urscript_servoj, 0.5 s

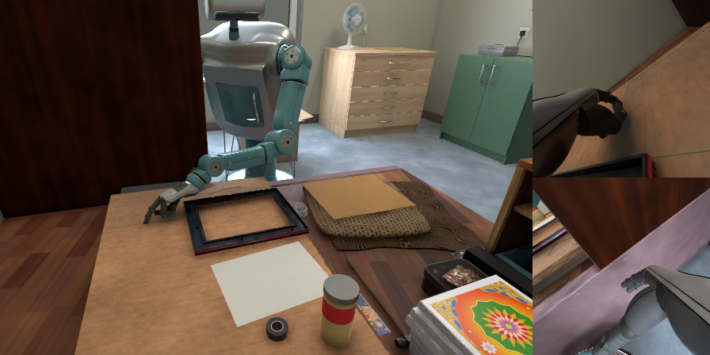R joints -14 36 -20 123 44 -31 44, 308 -102 30, -20 81 -54, 91 -4 -40, 96, tips 15 -12 123, 21 106 124, 4 106 125. L joints 52 6 -33 73 6 -35 15, 727 58 51, 31 -12 -94, -88 33 -33, 0, tips 33 -78 94, 28 -108 122, 5 -40 64. Torso joints 15. Camera 1338 709 616, -80 -41 -44, -46 89 2
servoj([-0.2502, 0.6284, -0.3517, 2.1516, 0.7754, -0.5357, 0.7754]) # right
rq_move(0) # right
set_thumb([0.015, -0.012, 0.123]) # right
set_index([0.021, 0.106, 0.124]) # right
set_middle([0.004, 0.106, 0.125]) # right
servoj([0.9083, 0.1032, -0.5691, 1.2677, 0.1006, -0.6184, 0.2532]) # left
rq_move(255) # left
set_thumb([0.033, -0.078, 0.094]) # left
set_index([0.028, -0.108, 0.122]) # left
set_middle([0.005, -0.040, 0.064]) # left
set_torso([0.015])

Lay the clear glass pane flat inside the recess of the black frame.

servoj([-0.2505, 0.6284, -0.3513, 2.1525, 0.7750, -0.5361, 0.7758]) # right
servoj([0.8842, 0.2882, -0.6578, 1.6280, 0.3020, -0.6988, 0.2015]) # left
set_index([0.028, -0.109, 0.121]) # left
set_middle([0.005, -0.040, 0.065]) # left
